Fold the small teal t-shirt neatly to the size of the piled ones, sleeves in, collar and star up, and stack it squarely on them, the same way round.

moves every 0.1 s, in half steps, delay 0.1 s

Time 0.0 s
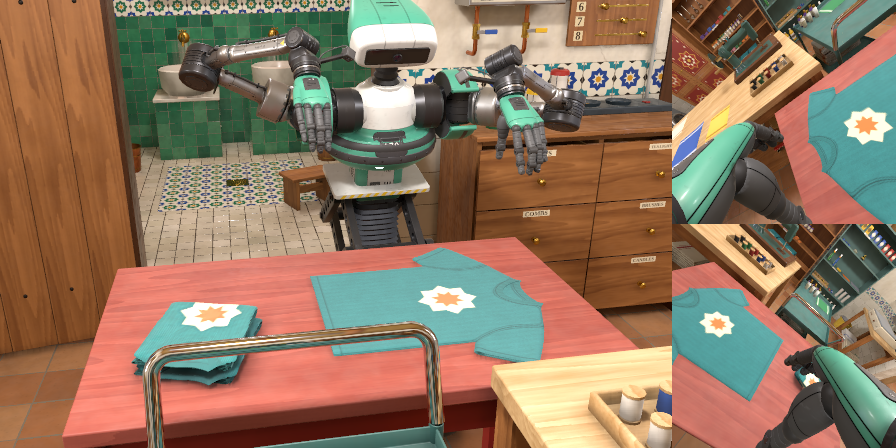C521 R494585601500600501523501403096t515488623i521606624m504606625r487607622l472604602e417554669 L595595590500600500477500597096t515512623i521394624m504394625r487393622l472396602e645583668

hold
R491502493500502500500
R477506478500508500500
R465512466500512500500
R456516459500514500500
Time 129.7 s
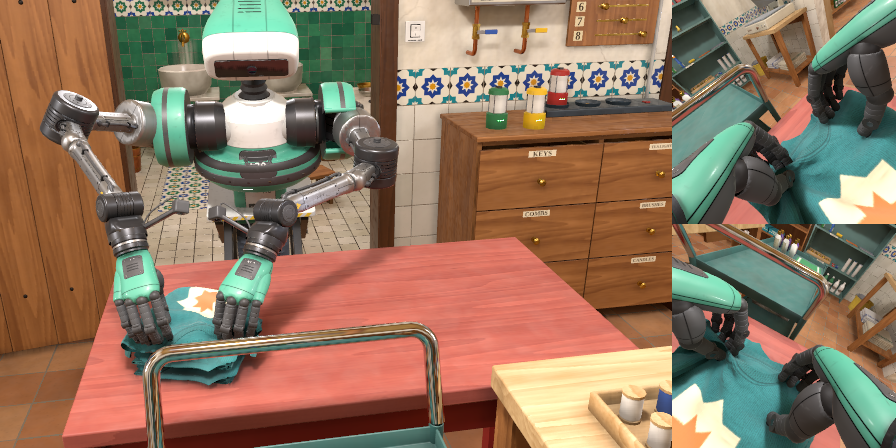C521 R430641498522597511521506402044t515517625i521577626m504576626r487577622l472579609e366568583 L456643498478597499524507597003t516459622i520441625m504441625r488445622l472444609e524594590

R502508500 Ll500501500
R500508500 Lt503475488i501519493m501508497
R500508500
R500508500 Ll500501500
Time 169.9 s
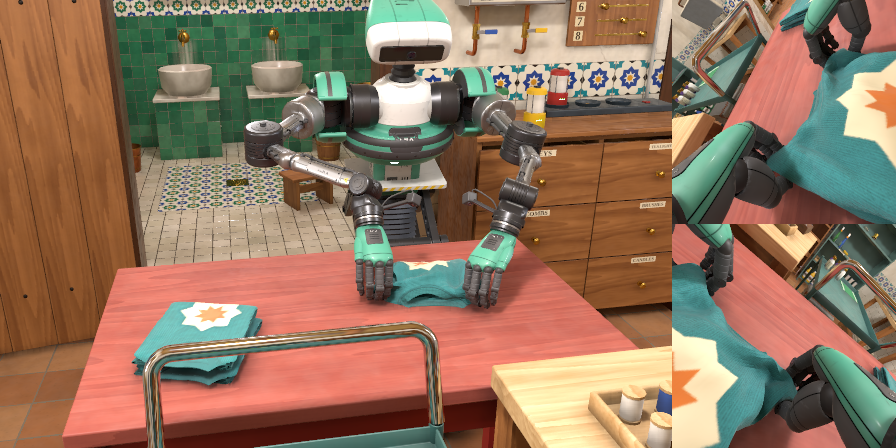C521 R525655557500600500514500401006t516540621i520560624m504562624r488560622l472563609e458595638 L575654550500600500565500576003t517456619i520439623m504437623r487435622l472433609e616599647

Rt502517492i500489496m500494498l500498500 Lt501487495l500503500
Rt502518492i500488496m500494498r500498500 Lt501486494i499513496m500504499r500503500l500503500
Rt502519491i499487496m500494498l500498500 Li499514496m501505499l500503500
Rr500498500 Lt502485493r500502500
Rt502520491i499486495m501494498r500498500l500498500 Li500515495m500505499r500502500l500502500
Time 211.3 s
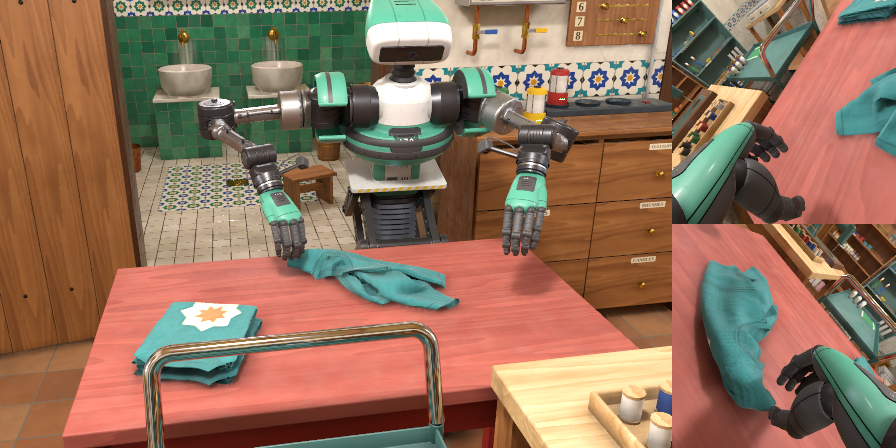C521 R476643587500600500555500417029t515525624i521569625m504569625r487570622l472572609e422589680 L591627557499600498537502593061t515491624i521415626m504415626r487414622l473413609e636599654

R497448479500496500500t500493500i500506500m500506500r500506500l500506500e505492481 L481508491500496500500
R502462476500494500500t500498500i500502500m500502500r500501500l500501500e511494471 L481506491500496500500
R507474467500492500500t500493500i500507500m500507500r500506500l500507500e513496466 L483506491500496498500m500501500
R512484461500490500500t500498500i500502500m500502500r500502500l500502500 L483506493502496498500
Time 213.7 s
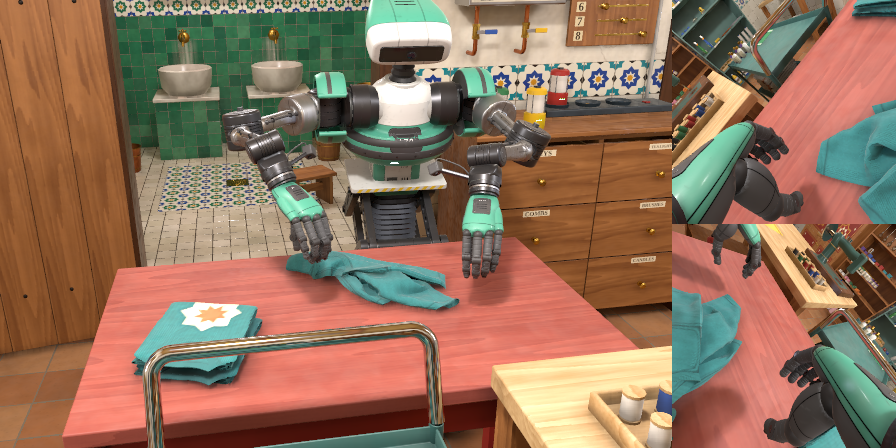C521 R489629551500600500571500430057t514511625i521583625m504583625r487584622l473585610e445588645 L567638550500600500520500598051t515485624i521420626m504419626r487419622l473417609e615600646

L462542498t500501500i500501500l500501500e468508495
L472544500500498500500t500501500r500501500e476508498
L480542499
L486540500
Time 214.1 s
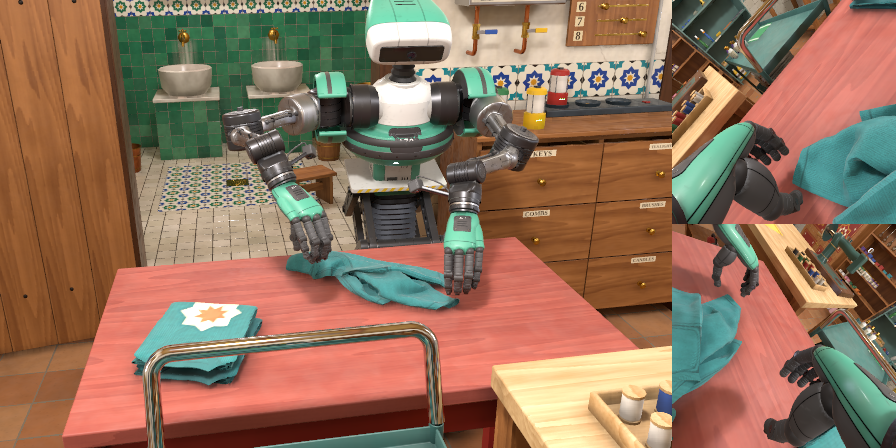C521 R489629551500600500571500430057t514511625i521583625m504583625r487584622l473585610e445588645 L560647550500600501517500599050t515485624i521421626m504421626r488420622l473418609e609602646

L490536500
L494526501
L500514502
L502506502
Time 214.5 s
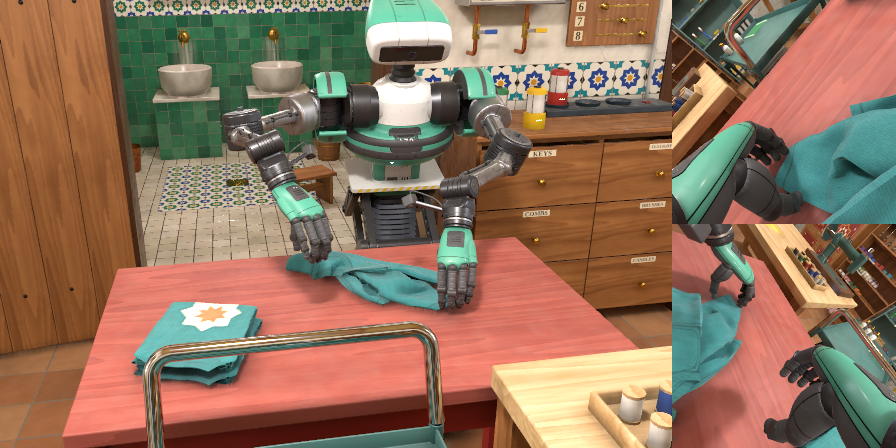C521 R489629551500600500571500430057t514511625i521583625m504583625r487584622l473585610e445588645 L558654550500600500517500599050t515485624i521421626m504421626r488420622l473418609e607605646

L502504500
hold
hold
hold
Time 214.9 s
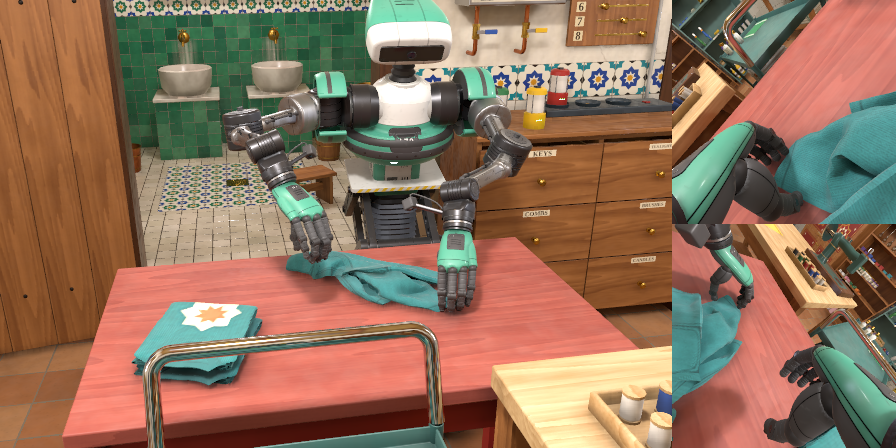C521 R489629551500600500571500430057t514511625i521583625m504583625r487584622l473585610e445588645 L558655550500600500517500599050t515486624i521421626m504421625r488420622l473418609e607605646

Lt500497500i500502500m500501500r500505500l500505500
Lt501489499i500506499m500503499r500506500l500506500
Lt501481497i500510499m500506499l500505500
Lt501483497i500510499m500506499r500504500l500504500
Li500507499m500506499r500505500l500505500
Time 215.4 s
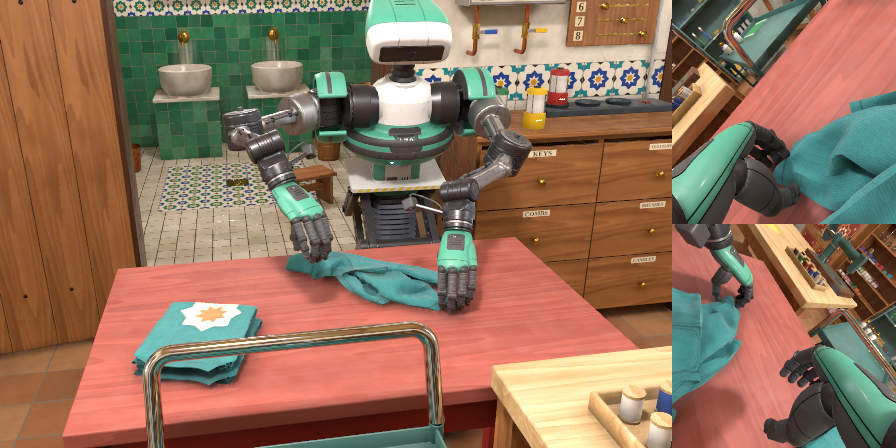C521 R489629551500600500571500430057t514511625i521583625m504583625r487584622l473585610e445588645 L558655550500600500517500599030t516472623i521428625m504425625r488426622l473424609e607605646

Lt500498500m500505500r500507500l500506500
Lt500502501i500501500m500503500r500504500l500504500
Lt499507502i500497501m500499501r500499500l500499500
Lt499511502i500495501m500497501r500495500l500495500
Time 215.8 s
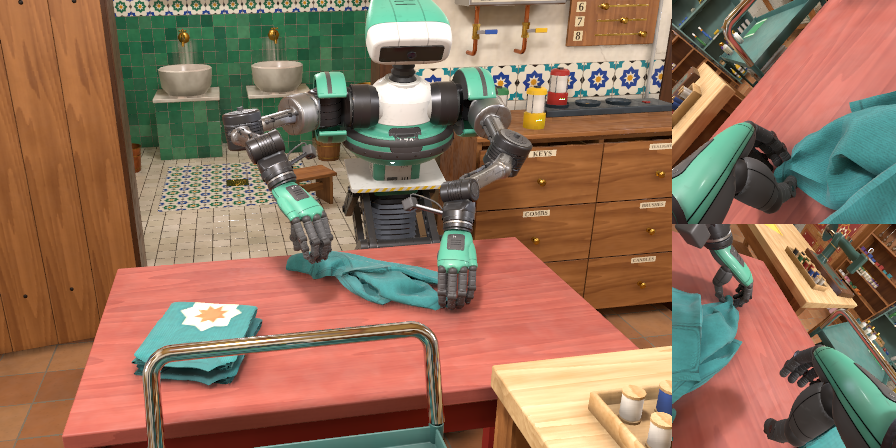C521 R489629551500600500571500430057t514511625i521583625m504583625r487584622l473585610e445588645 L558655550500600500517500599023t516469623i521432624m504430624r488432622l473430609e607605646

Lt499511502i500494501m500496501r500495500l500495500
Lt500509501
Lt500507501m500499500
Lt500503501i500502500m500502500r500501500l500501500
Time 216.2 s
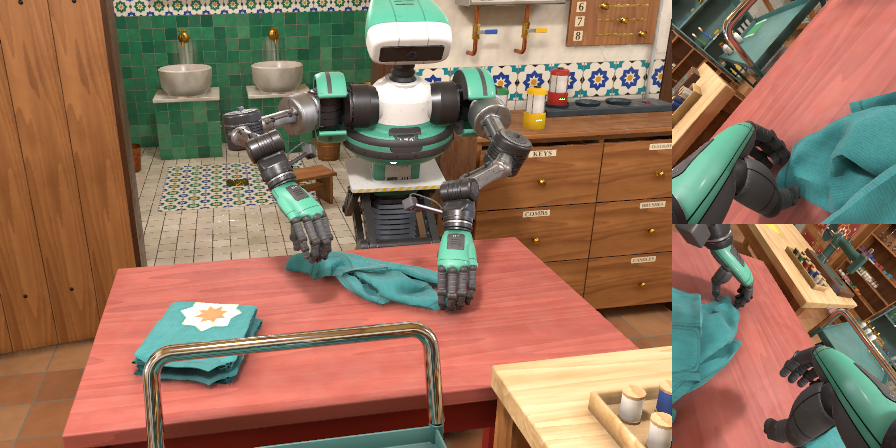C521 R489629551500600500571500430057t514511625i521583625m504583625r487584622l473585610e445588645 L558655550500600500517500599038t515479624i521427625m504427625r488427622l473425609e607605646

Lt500499500i500501500m500501500r500503500l500502500
Lt501492499i500503500m500501500r500505500l500505500
Lt501487498i500505499m500502499r500505500l500505500
Lt501481496i500508498m500504499
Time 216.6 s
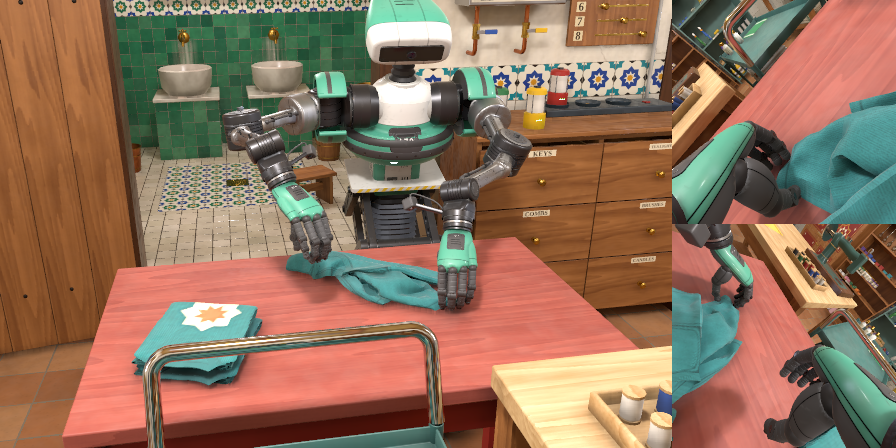C521 R489629551500600500571500430057t514511625i521583625m504583625r487584622l473585610e445588645 L558655550500600500517500599033t515476624i521429625m504428625r488431622l472428609e607605646

Lt501482495i500509498m500506499r500503500l500503500
Lt501484495i500509498m500507499r500503500l500503500
Lt501492498i500506499r500504500l500504500
Lt500497500m500503500l500504500
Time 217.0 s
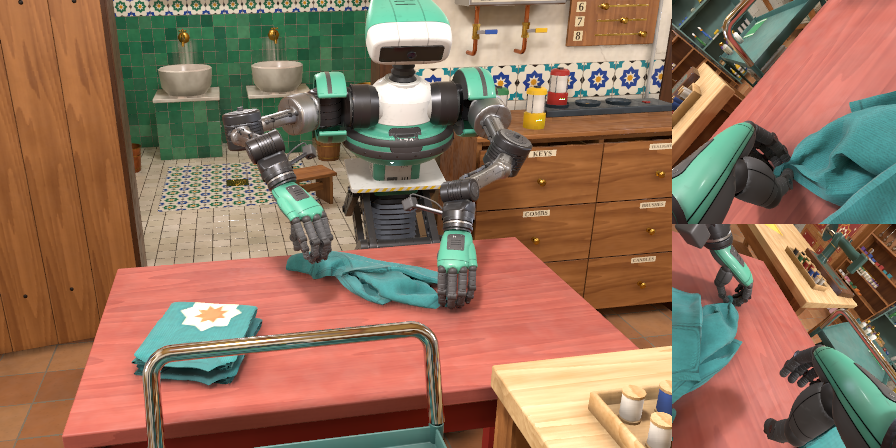C521 R489629551500600500571500430057t514511625i521583625m504583625r487584622l473585610e445588645 L558655550500600500517500599004t516456619i521439623m504435624r488435622l472433609e607605646

Lt500501501i500503500m500502500r500504500l500504500
Lt500500501m500502500l500503500
Lt500501501r500503500l500503500
Lt500496499i500504499m500502500r500502500
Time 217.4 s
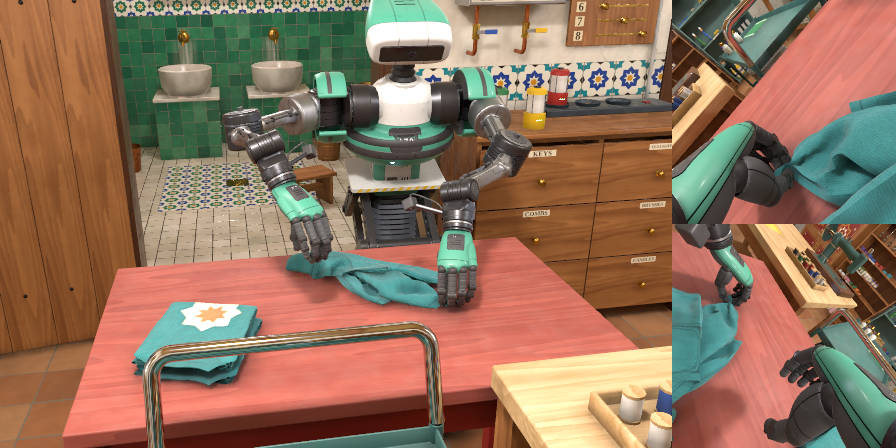C521 R489629551500600500571500430057t514511625i521583625m504583625r487584622l473585610e445588645 L558655550500600500517500599003t516458621i521440624m504439624r488440622l472438609e607605646

Lt500496499m500502500r500502500l500502500
Lt501492497i500506498m500503499r500502500
Li499506499r500502500l500502500
Lt501489495i499509498m500504499
hold
Lt502483493i500512496m500505499r500501500l500501500
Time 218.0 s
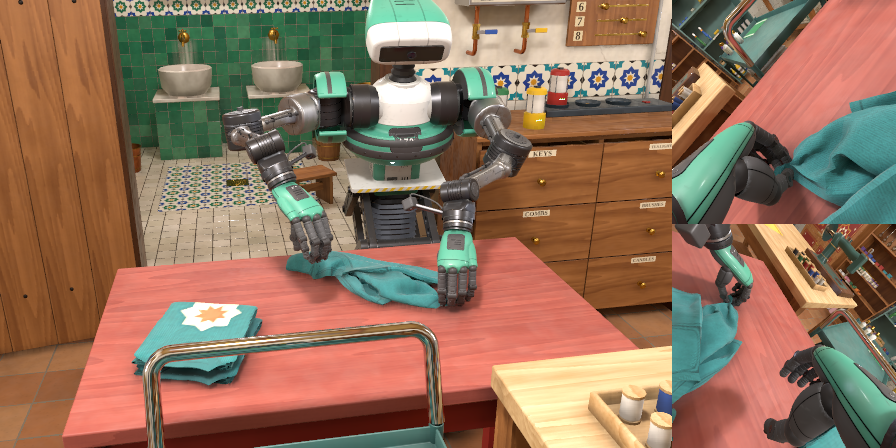C521 R489629551500600500571500430057t514511625i521583625m504583625r487584622l473585610e445588645 L558655550500600500517500599000t516456621i521441625m504442624r488443622l472441609e607605646

hold
Lt502482491i499515494m501505498r500502500l500502500
Lt502483492r500502500
Lt502481491i499516494m500505498r500502500l500502500
hold
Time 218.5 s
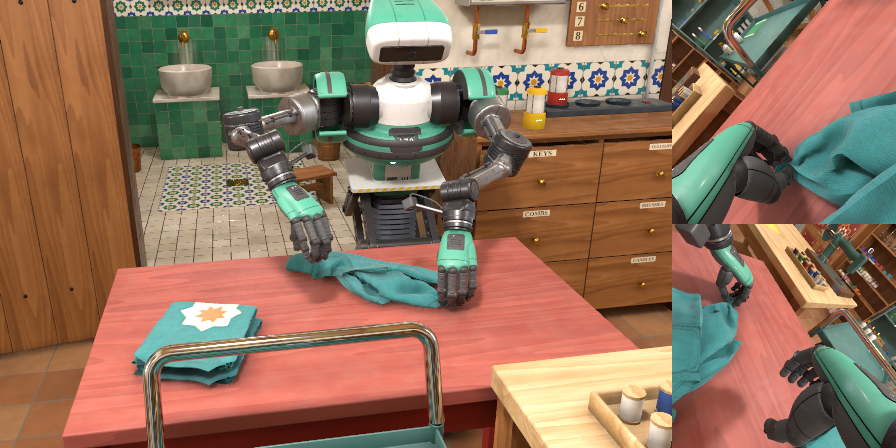C521 R489629551500600500571500430057t514511625i521583625m504583625r487584622l473585610e445588645 L558655550500600500517500599000t516454621i521440625m504443623r488445622l472443609e607605646

Li499517494m500506498r500501500
Lt502481490r500501500l500501500
Li498518493r500501500
Lt503480490m501506498r500501500
hold
Ll501501500
Li500519493r500501500
hold
L502492500
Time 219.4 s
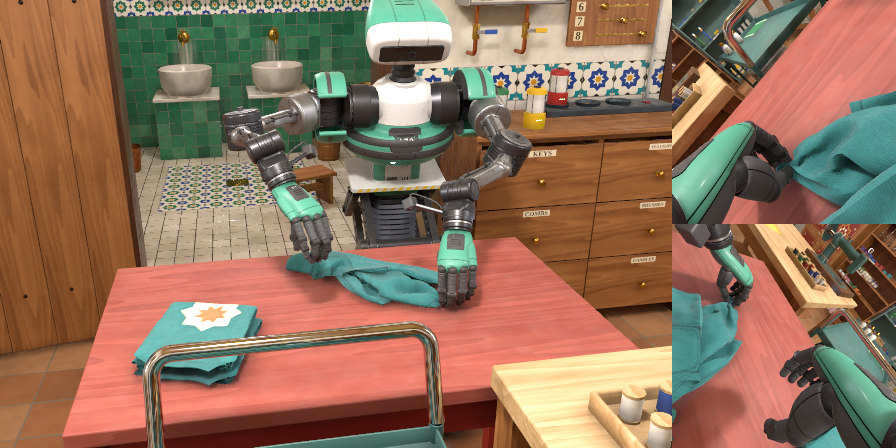C521 R489629551500600500571500430057t514511625i521583625m504583625r487584622l473585610e445588645 L558655550500600500517500599000t516454621i521440626m504444624r488447622l473445609e607605646

L506478501
L512468502
L518464503
L521466505
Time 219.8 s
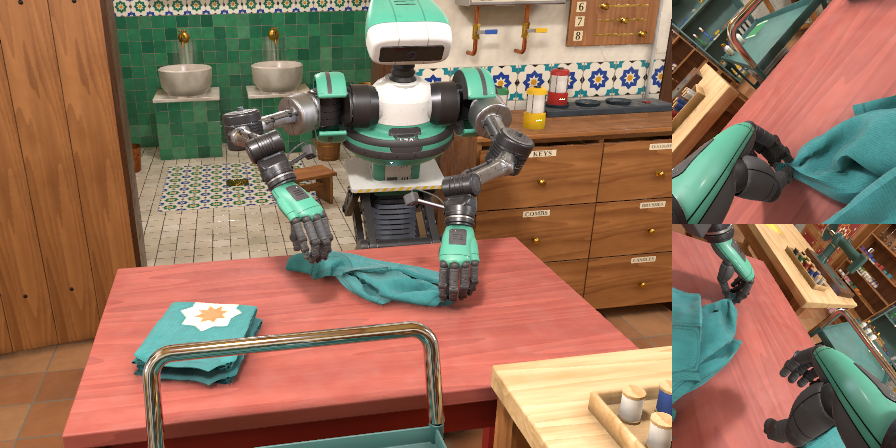C521 R489629551500600500571500430057t514511625i521583625m504583625r487584622l473585610e445588645 L560651550500600500517500599000t517454621i523440626m505445624r488448622l473445609e610603646

L527470506
L531474509
L537476510500498500500
L541478512
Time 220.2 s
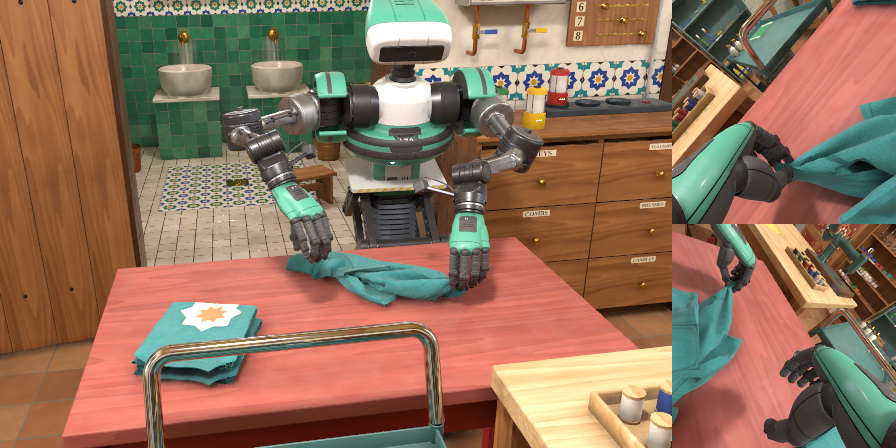C521 R489629551500600500571500430057t514511625i521583625m504583625r487584622l473585610e445588645 L565645551500600500517500599000t517454621i523440626m505445624r488448622l473445609e617602647

L547480513500498500500
L550482514e547494513
L554484515500498500500e547494513
L556486515500496500500e546496517
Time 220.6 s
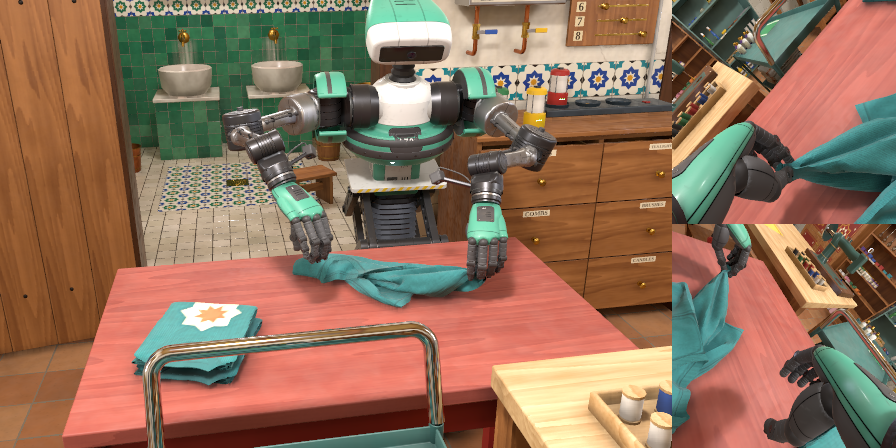C521 R489629551500600500571500430057t514511625i521583625m504583625r487584622l473585610e445588645 L575641554500600500515500599000t517454621i523440626m505445624r488448622l473445609e626602650

L556492517
L554492517502498500500
L552494516502498500500
L548496514500496500500
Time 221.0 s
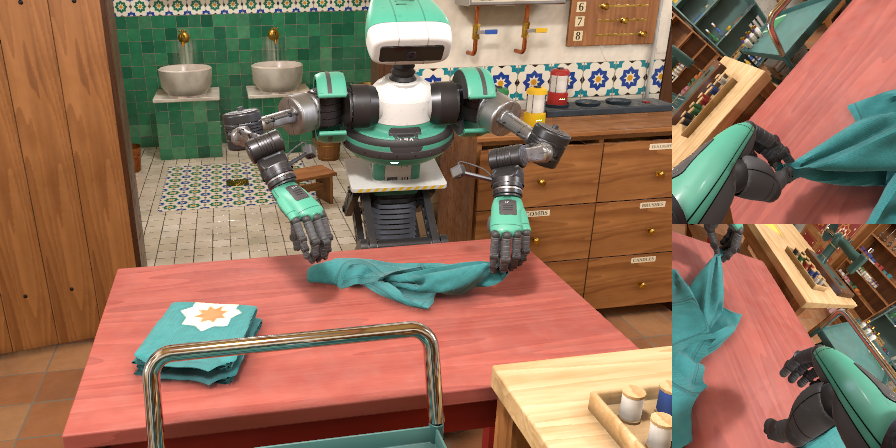C521 R489629551500600500571500430057t514511625i521583625m504583625r487584622l473585610e445588645 L587639557500600500513500599000t517454621i523440626m505445624r488448622l473445609e635602654

L543498513
L529500509
hold
hold
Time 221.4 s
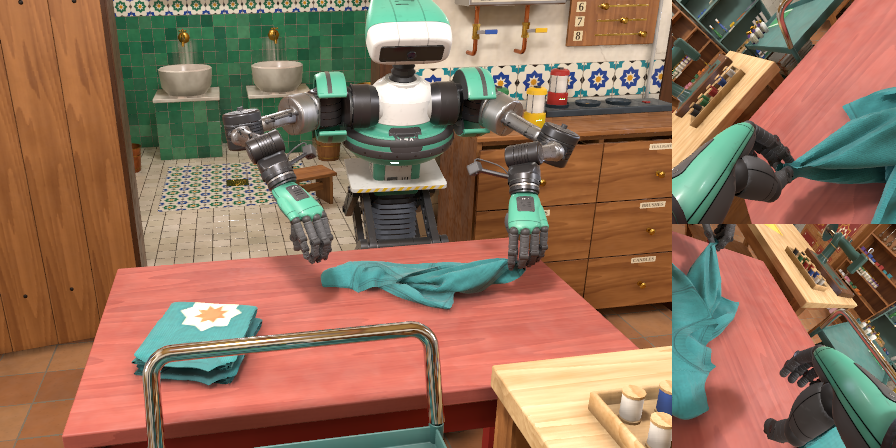C521 R489629551500600500571500430057t514511625i521583625m504583625r487584622l473585610e445588645 L594639559500600500512500599000t517454621i523440626m505445624r488448622l473445609e639603656

hold
hold
hold
hold
R516498499500498500500
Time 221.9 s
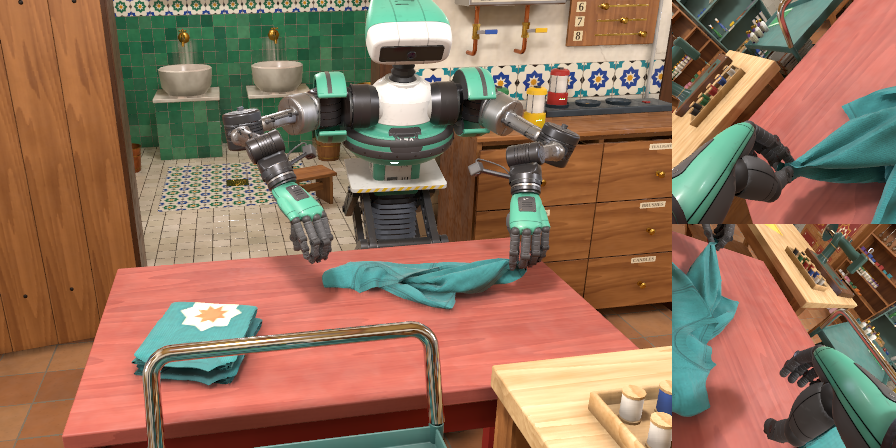C521 R489629551500600500571500430057t514511625i521583625m504583625r487584622l473585610e445588645 L594639559500600500512500599000t517454621i523440626m505445624r488448622l473445609e639603656

R533500497500496500500r500499500
R547500495500496500500
R549500496500496502500t501501500i500499500
R556500494500494500500
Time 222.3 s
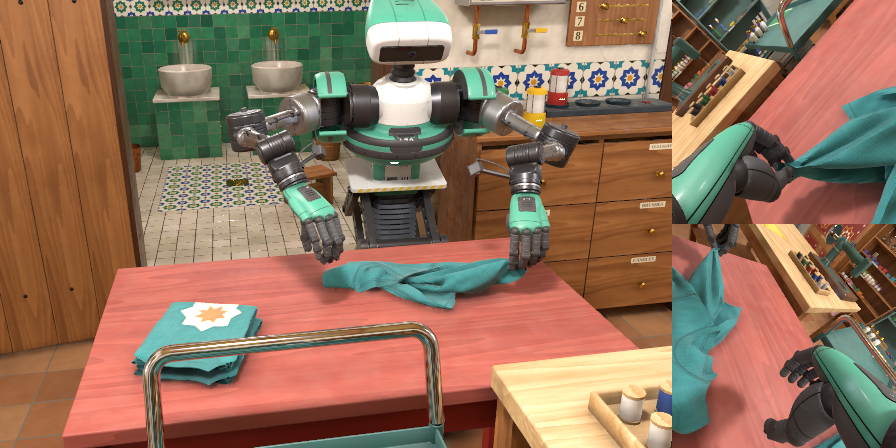C521 R498629550500600500573500432057t515511625i521583625m504583625r487583622l473585610e449588642 L594639559500600500512500599000t517454621i523440626m505445624r488448622l473445609e639603656

R559502495500492500500l500499500
R565504496500492500500m500499500
R567504496500492500500r500499500
R569504497500490500500t500505500i500497500m500498500
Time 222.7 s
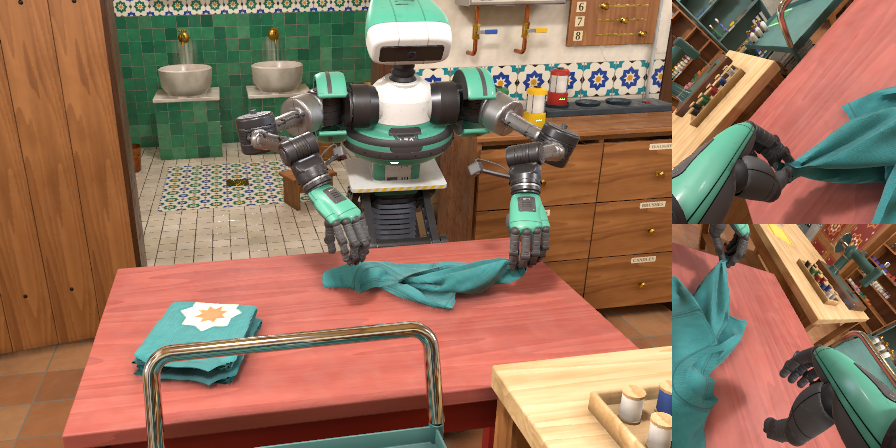C521 R509629549500600500576500435056t515512625i521582625m504582625r487583622l473584610e454589639 L594639559500600500512500599000t517454621i523440626m505445624r488448622l473445609e639603656

R571506497500490500500t499500500i500499500m500499500r500499500l500499500e544496478
R571506499500490500500t500505500i500497500m500498500
R571506499498490500500t500499500i500500501m500499500r500499500
R571510501498488500500
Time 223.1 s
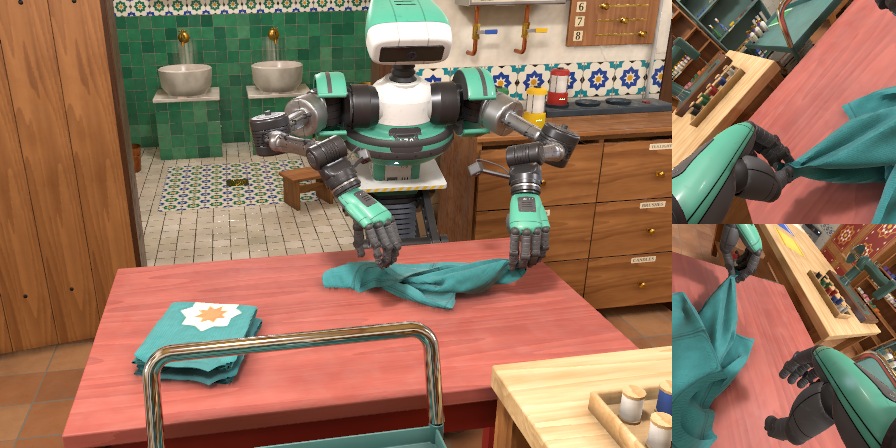C521 R526631548500600500581500442050t515515625i521580625m504580625r487582622l473583610e466589634 L594639559500600500512500599000t517454621i523440626m505445624r488448622l473445609e639603656

R568512503500488500500t500499500i499500500r500498500l500499500
R568518503500486500500i500499500
R570526503500486500500
R566536504500486500500t500501500m500499500l500499500
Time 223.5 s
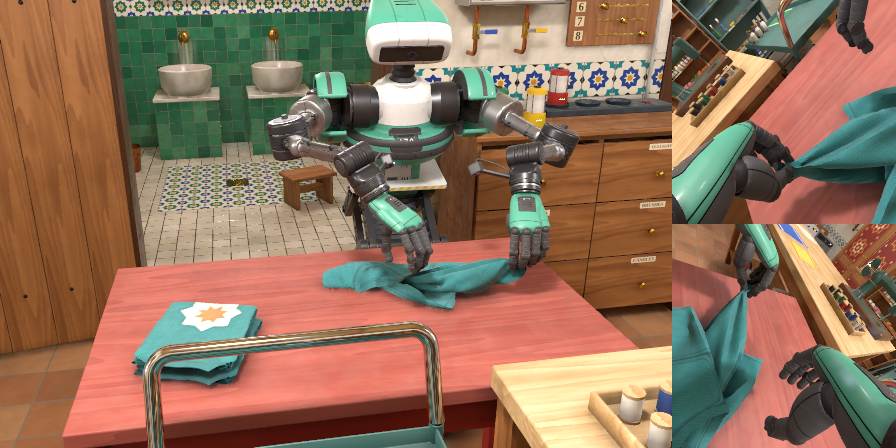C521 R538634548500600500586500449051t515514625i521580626m504580625r487580622l473582610e474590631 L594639559500600500512500599000t517454621i523440626m505445624r488448622l473445609e639603656

R560542505500486500500i500499500
R548546505498488500500m500499500
R538544504498492500500
R524544500
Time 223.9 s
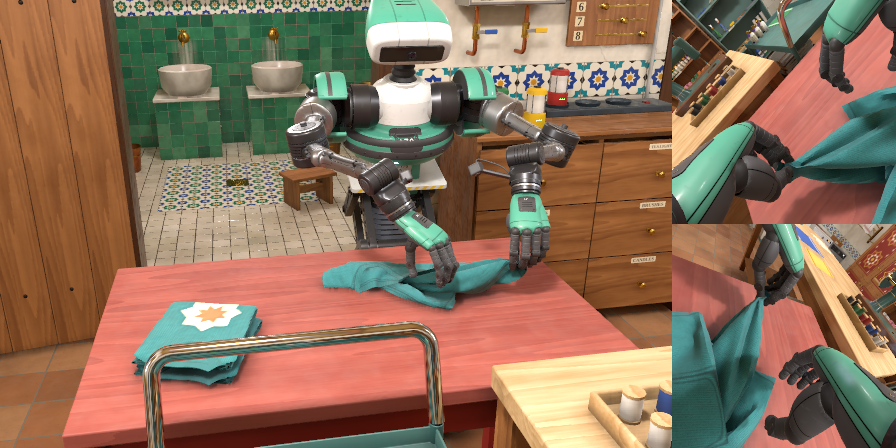C521 R550643549500600500590500457050t515514625i521579626m504579625r487580622l473581610e485594630 L594639559500600500512500599000t517454621i523440626m505445624r488448622l473445609e639603656

R514542500500498500500e522510501
R508540499
R504534499
R502526500
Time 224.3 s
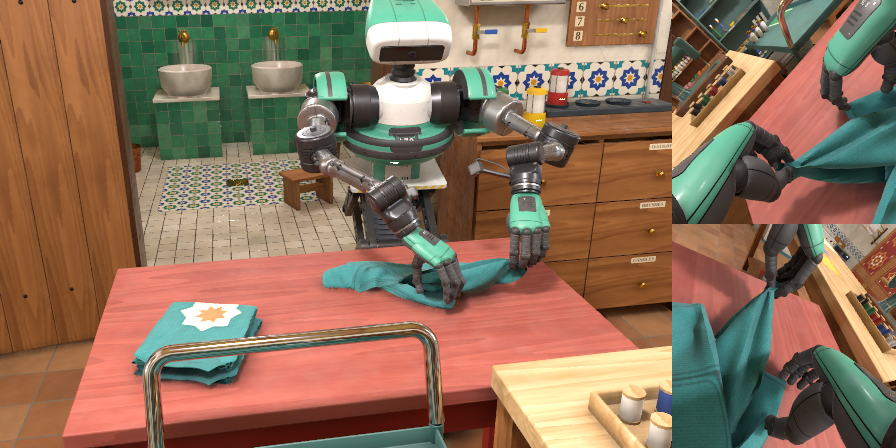C521 R553652549500600500591500458049t515515625i521579626m504579625r487580622l473581610e491597630 L594639559500600500512500599000t517454621i523440626m505445624r488448622l473445609e639602657

R500514500
R500508500
R500506502
hold
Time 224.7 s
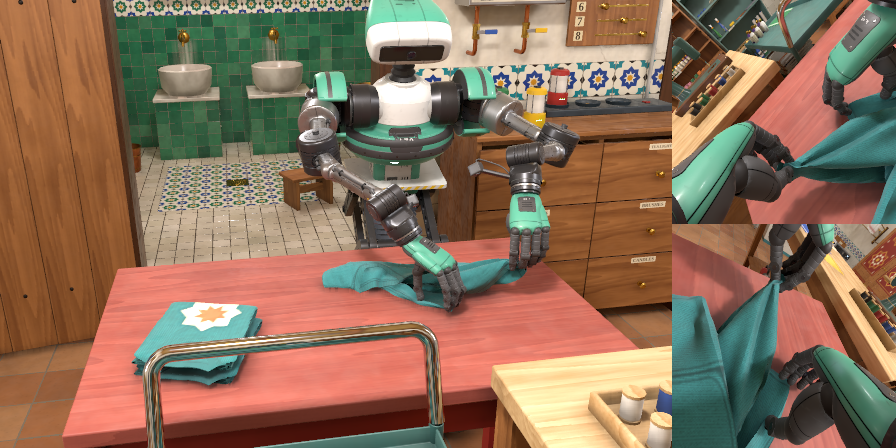C521 R553655549500600500591500458049t515515625i521579626m504579625r487580622l473581610e492599630 L594639559500600500512500599000t517454621i523440626m505445624r488448622l473445609e639603657

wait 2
R500500500
R500502500t500502500i500498500m500498500r500497500
Rt500506499i500496499r500493500l500494500
Rt501513498i500492499m500496499l500493500
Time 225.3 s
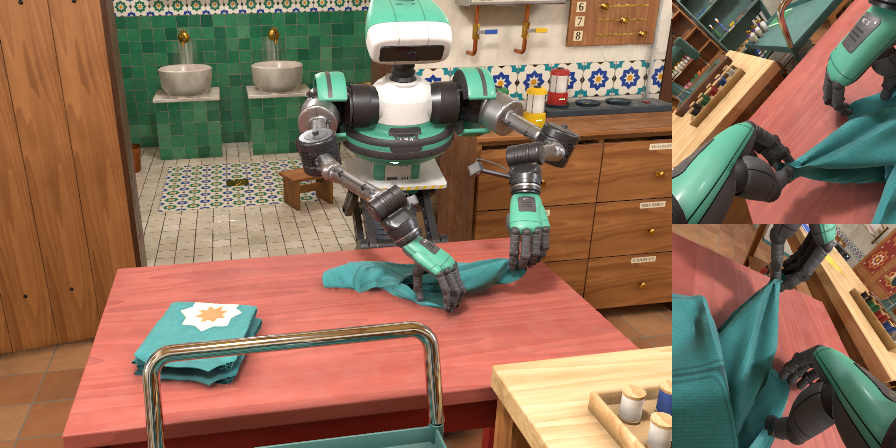C521 R553655549500600500591500458049t515515625i521578626m504579625r487579622l473581610e492599630 L594639559500600500512500599000t517454621i523440626m505445624r488448622l473445609e639603657

Rt501517497i500491498m500495499r500495499l500494499
R500500500t501512498i500493499r500496499l500496499
Rt500505500m500496500r500495500l500496500
Rt500500501r500496500l500496500
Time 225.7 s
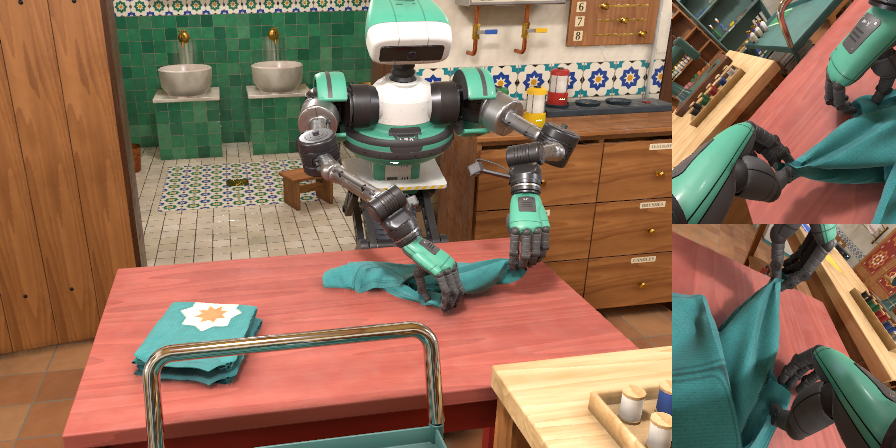C521 R553655549500600500591500458026t516530622i521569624m504574624r487572621l473573609e492599630 L594639559500600500512500599000t517454621i523440626m505445624r488448622l473445609e639603657

Rt499497501i500500501r500499500l500499500
Rt499494501i500502501m500500501r500502500l500502500
Rt499492502i500503501r500503500l500503500
Rt500496501i500501500m500498500r500501500l500501500
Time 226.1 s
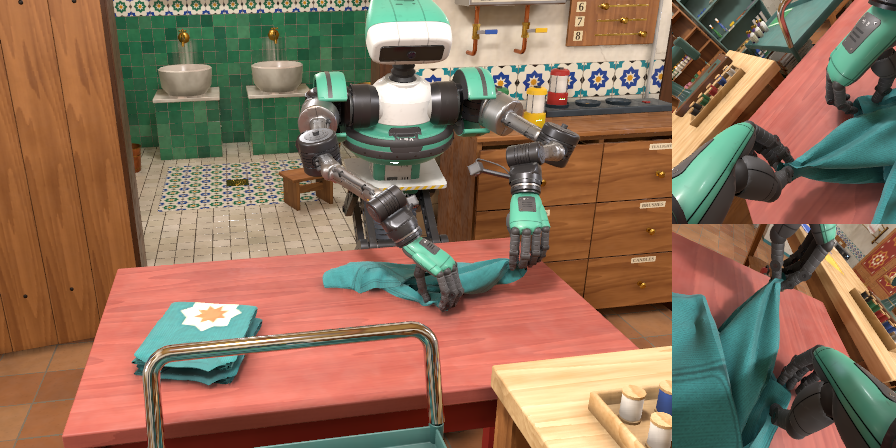C521 R553655549500600500591500458030t515526624i521569625m504571625r487571622l473572609e492599630 L594639559500600500512500599000t517454621i523440626m505445624r488448622l473445609e639603657

Rt500502500i500499500m499500500r500495500l500495500
Rt501508499i500496500m500499500
Rt501509498i500496499
Rt501509498i500495499m500498499r500498500l500498500
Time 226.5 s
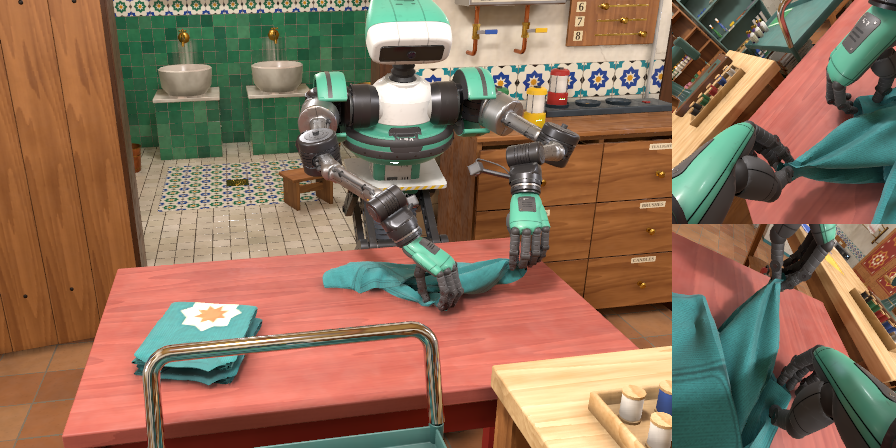C521 R553655549500600500591500458025t515529624i521568625m504570625r487566622l473568609e492599630 L594639559500600500512500599000t517454621i523440626m505445624r488448622l473445609e639603657

Rt500509498i500494499m500496499r500498500l500498500
Rt500509498i500494499
Rt501514495i500492498m500495499r500498500l500498500
Rt501514495i500492498m500495499r500497500l500497500
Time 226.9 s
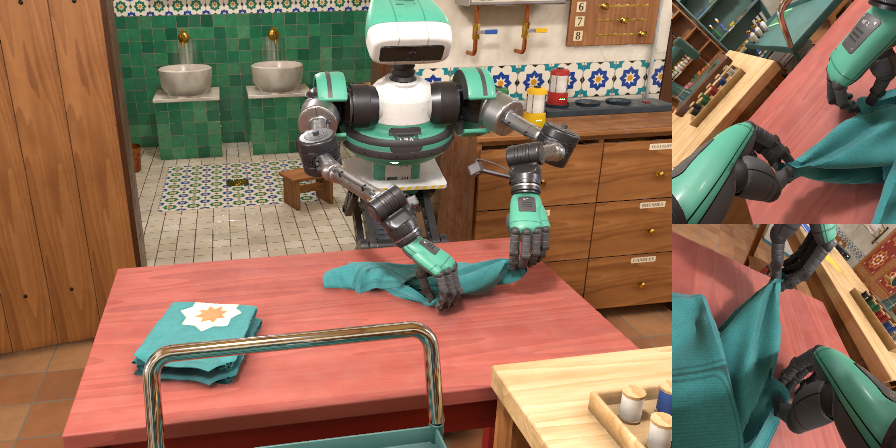C521 R553655549500600500591500458009t516539621i521561624m504566624r487564622l473566609e492599630 L594639559500600500512500599000t517454621i523440626m505445624r488448622l473445609e639603656

Rt501509497
Rt501509496i499493498m500496499r500497500l500497500
Rt501508497i499492498m500497500r500497500l500497500
Rt501509497m500497500
Rt501510496i500491497m500497500r500498500l500498500
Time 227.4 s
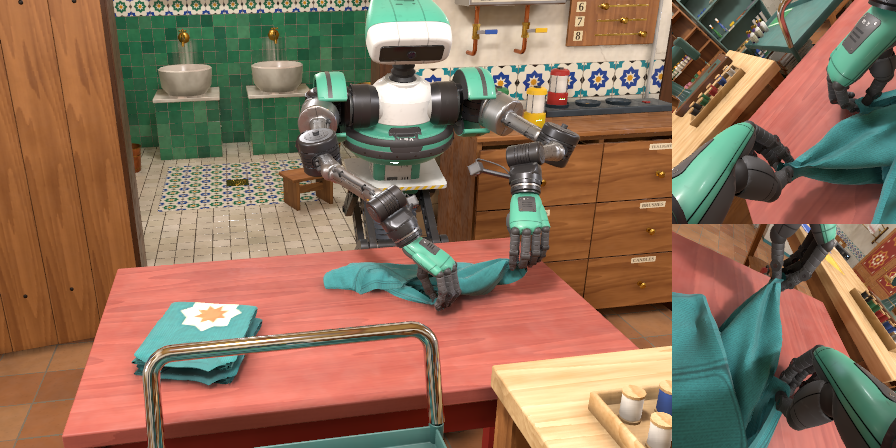C521 R553655549500600500591500458000t516545620i520559624m504560623r487559622l473561609e492599630 L594639559500600500512500599000t517454621i523440626m505445624r488448622l473445609e639603657

Rr500498500l500498500
Rr500498500l500498500
Rt501512495i499489497m500497499
Rt502514494i499488496m500496499
Rt502516493i499487496r500499500l500499500
Rt502518492i500486495m501495499r500498500l500498500
Rt502518491i500485494
Rt502519491i499484494m500494498r500498500l500498500
hold
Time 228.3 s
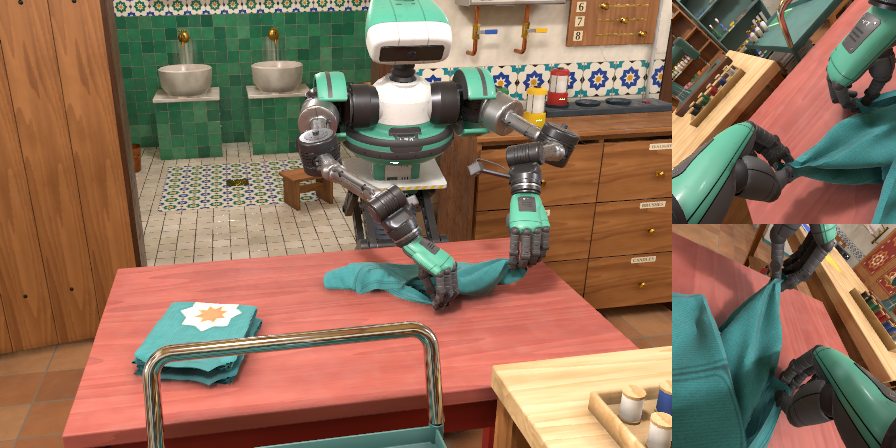C521 R553655549500600500591500458000t516546621i521559625m504558624r487555622l472556609e492599630 L594639559500600500512500599000t517454621i523440626m505445624r488448622l473445609e639603657

Rt502519490
Rt502520490i500483494m501494498r500499500l500499500
hold
Rm501494497r500499500
Ri498483493m500493497r500498500l500499500
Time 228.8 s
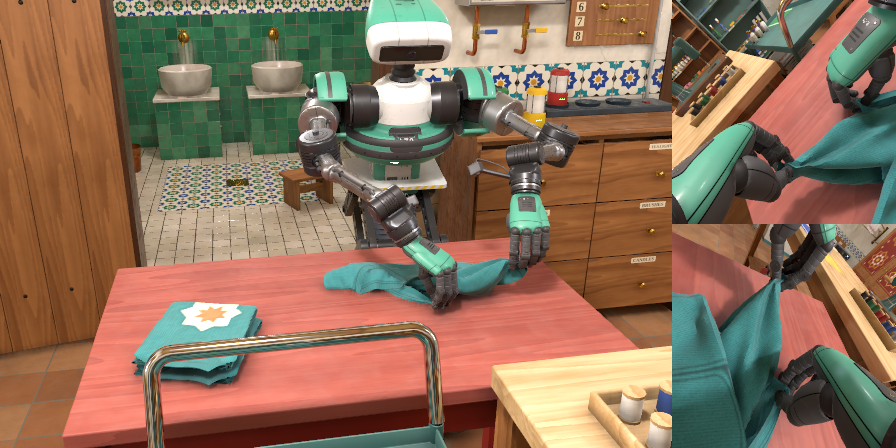C521 R553655549500600500591500458000t517546621i523558625m504557624r487553622l472555609e492599630 L594639559500600500512500599000t517454621i523440626m505445624r488448622l473445609e639603657

Rt502521489
hold
hold
Ri498482493
hold
Rl500499500
hold
Rm501493497
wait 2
Ri496483493
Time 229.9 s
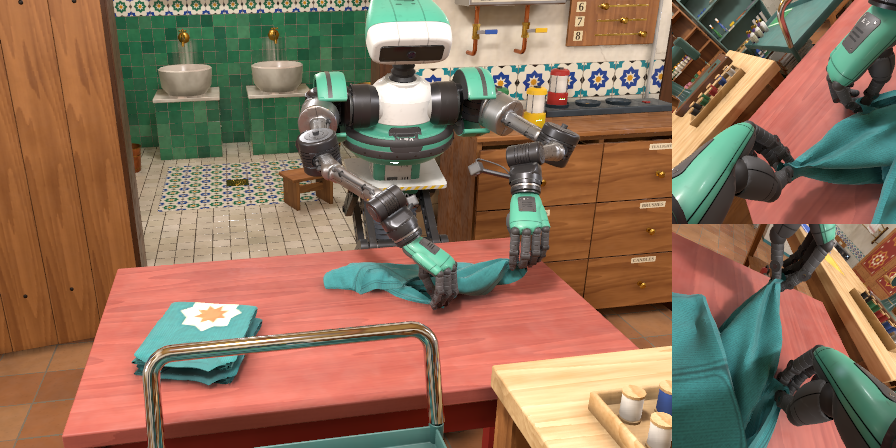C521 R553655549500600500591500458000t517546621i524557626m504556625r487552622l472554609e492599630 L594639559500600500512500599000t517454621i523440626m505445624r488448622l473445609e639603657

hold
hold
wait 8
R494486501500506500500 L501486504
R488470502500512500500 L501472506
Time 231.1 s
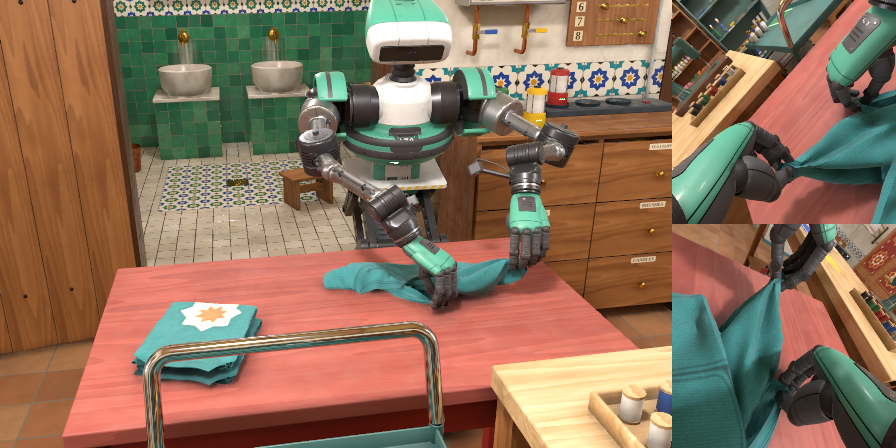C521 R553655549500600500591500458000t515546621i521557626m504556624r487552622l472554609e491599630 L594639559500600500512500599000t517454621i523440626m505445624r488448622l473445609e639602657

R483458503500514500500 L501462508
R483456503500514500500 L500462510
R483454503500516500500 L502462512
R483452505500518498500 L502460512500498500500
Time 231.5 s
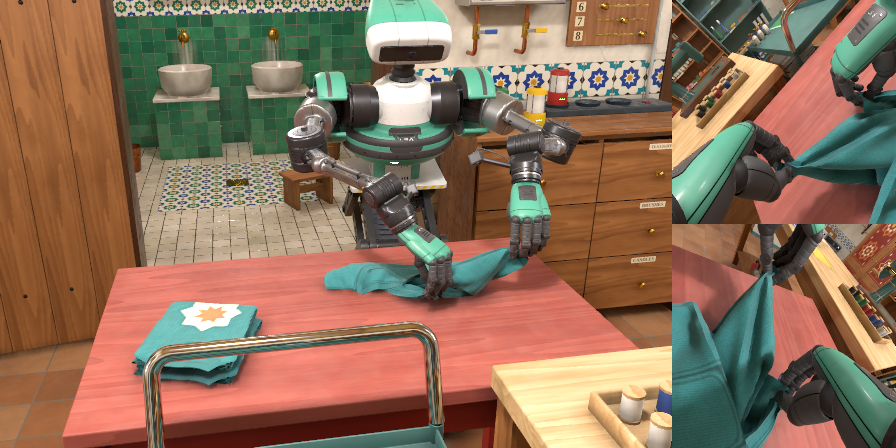C521 R550648549500600500587500450000t515546621i521557626m504556624r487552622l472554609e484596630 L594632560500600500512500599000t517454621i523440626m505445624r488448622l473445609e640600657

R481448507500518498500 L500456512t502480490
R478446509500518500500e461466504 L498454514e506476499
R480446509500520500500 L496452516l500501500
R482442509500520500500 L496450516498500500500m500506497
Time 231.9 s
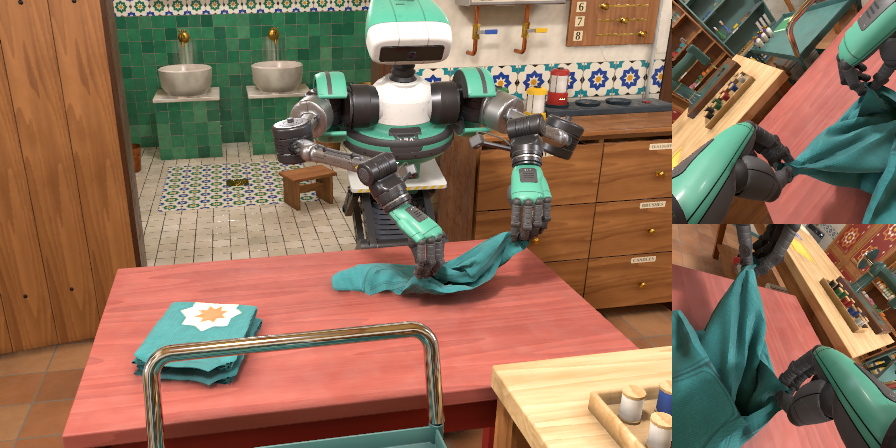C521 R546638550500600500580500439000t515546621i521557626m504556624r487552622l472554609e476591631 L594624563500600500511500599000t517454621i523440626m505445624r488448622l473445609e641597657

R482442511500518500500 L496448516496500499500r500501500
R480440513500516500500 L497448518496500499500
R477438517498514500500 L495446519496500499500t502480489
R477436517496512499500 L495446519
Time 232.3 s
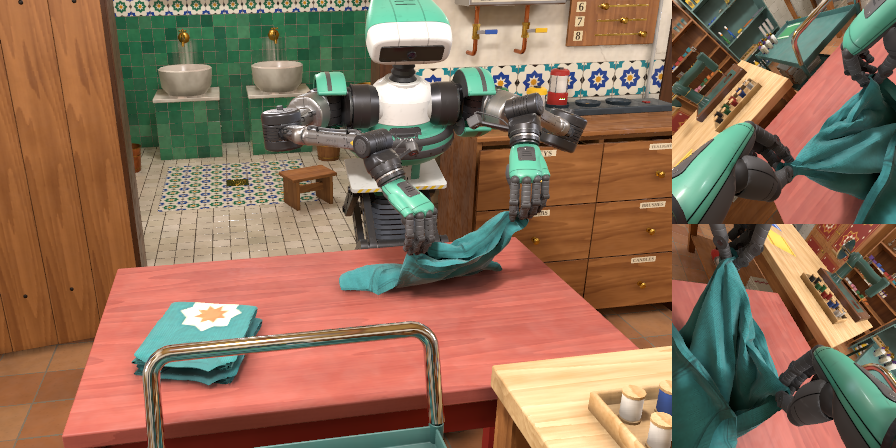C521 R542625553500600499570499428000t515547621i521557626m504556624r487552622l472554609e468583633 L594612567500600497511503599000t517453621i523440626m504445624r488448622l473446609e643592658

R477434521496512499500e467468515 L493444521496500499500
R477434521496512499500e469466515 L493442521496500499500
R476434523496512497500e469466517 L492442523496500499500
R478434525496514497500e471474518 L494442523496500499500
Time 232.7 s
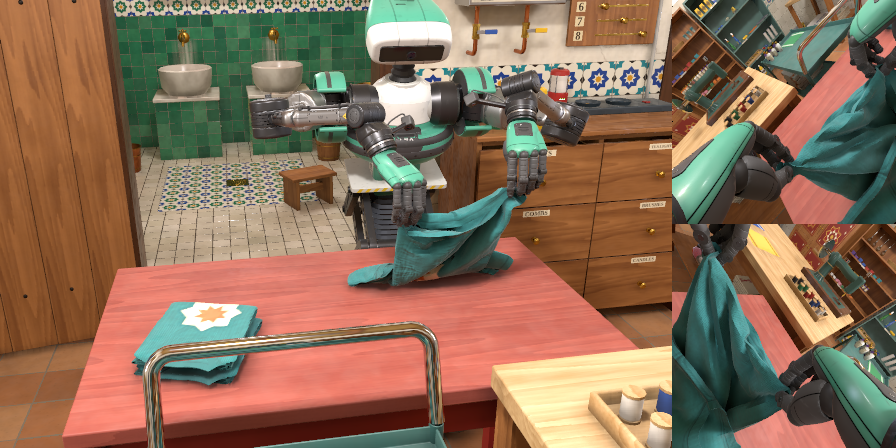C521 R537613556501600496564497423000t515547621i521557626m504556624r487552622l472554609e463578636 L592602570501600494511505599000t516453621i523440626m504445624r488448622l473446609e644589658

R478430527496514499500 L494440523
R479432529498512500500 L494442523496500499500
R481432529498512500500 L492442523496502499500
R482432527496512499500 L494442523496500499500
